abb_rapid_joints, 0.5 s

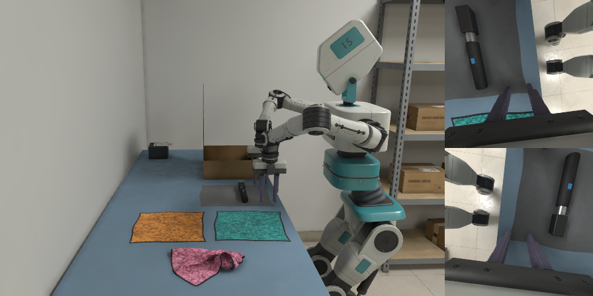R joints 105 27 -113 106 -80 69 -18, 420 -84 26, 0 5 -100, 100 5 0, 42. L joints 113 36 -122 113 -78 64 -18, 410 142 26, 0 -5 -100, -100 -5 1, 43. Torso joints 303. Base. Camera 588 1659 611, 1 -97 -24, -100 -1 0
T_ROB_R: MoveAbsJ [105.3,27.3,-112.6,106.1,-79.8,69.0,-18.4], vmax, fine, tool0;
T_ROB_R: g_MoveTo 42.1;
T_ROB_L: MoveAbsJ [112.8,35.6,-122.0,112.7,-77.7,64.0,-18.0], vmax, fine, tool0;
T_ROB_L: g_MoveTo 42.6;
Set_torso [303.4];
Set_base [0.0,0.0,0.0];

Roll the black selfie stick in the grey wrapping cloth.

T_ROB_R: MoveAbsJ [103.9,26.9,-113.4,105.7,-81.3,67.9,-18.1], vmax, fine, tool0;
T_ROB_L: MoveAbsJ [111.2,35.5,-122.8,112.6,-79.5,62.5,-17.6], vmax, fine, tool0;
